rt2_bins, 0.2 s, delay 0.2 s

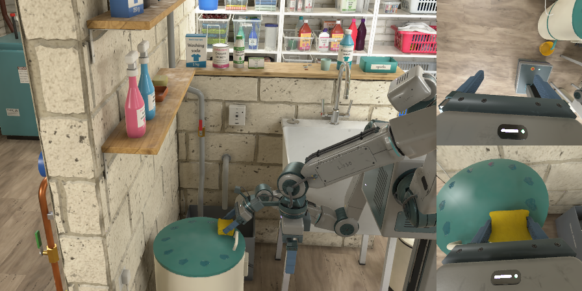R 639 -233 670, 72 12 -68, 11 -99 -5, 74. L 450 379 1029, 0 0 -100, 0 -100 0, 110. Camera 564 1270 1732, 7 -90 -42, -100 -8 1

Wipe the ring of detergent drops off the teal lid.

0 132 146 128 123 130 154 88 128 128 128 128 128 128 0
